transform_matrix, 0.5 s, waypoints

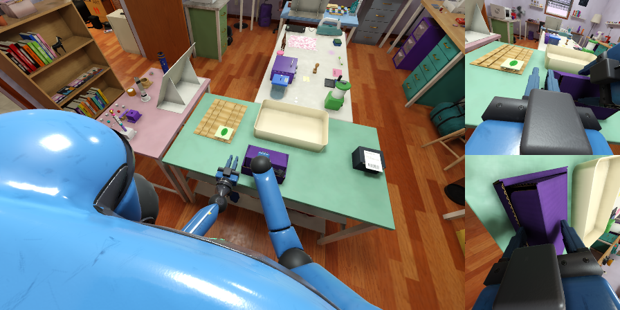R 549 113 116, 58 10 -81, 80 14 59, 72. L 481 232 154, 98 20 -4, 20 -98 1, 17. Base. Head 28 56. Camera 93 33 838, 49 26 -83, 47 -88 0
right matrix: -0.176 0.798 0.577 0.549 0.984 0.144 0.100 0.113 -0.003 0.586 -0.811 0.116; gripper: 0.072
left matrix: 0.037 0.197 0.980 0.481 0.022 -0.980 0.196 0.232 0.999 0.014 -0.040 0.154; gripper: 0.017
base: 0.000 0.000 0.000
head: 0.486 0.980

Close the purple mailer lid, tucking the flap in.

right matrix: -0.175 0.853 0.492 0.534 0.985 0.151 0.087 0.110 0.000 0.499 -0.866 0.106; gripper: 0.080
left matrix: 0.044 0.204 0.978 0.481 0.029 -0.979 0.203 0.232 0.999 0.019 -0.049 0.154
head: 0.483 0.980
